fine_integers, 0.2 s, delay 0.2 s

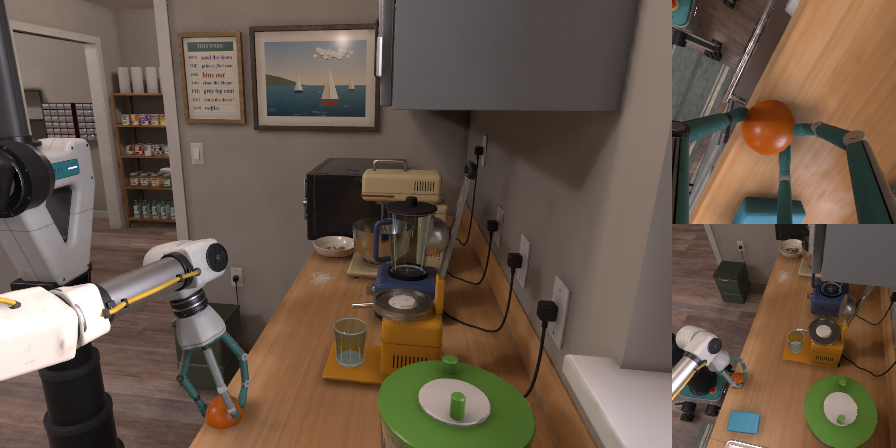R 437 -159 20, 30 -2 -95, 95 -7 30, 45, tips 0 -55 201, 12 9 200, -14 9 200. Camera 689 -831 571, -9 96 -27, 100 9 0
43717,-15850,1972,21290,19761,3091,4462,0,-5521,20099,1164,869,19982,-1362,913,20009

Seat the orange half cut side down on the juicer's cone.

44427,-15101,5985,20933,19435,3588,2995,0,-3749,20015,775,-522,19677,-813,-524,19649
